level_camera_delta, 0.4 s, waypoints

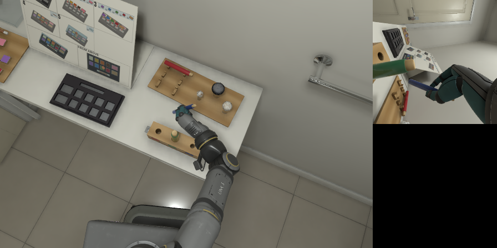R -5 805 290, -9 61 78, -73 -58 37, 2, tips 14 29 104, 14 49 105, 6 38 53. Camera 947, 0 96 29, 100 0 0

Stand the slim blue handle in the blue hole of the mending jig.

R522499444505465455498t501511496i502489496m500500500
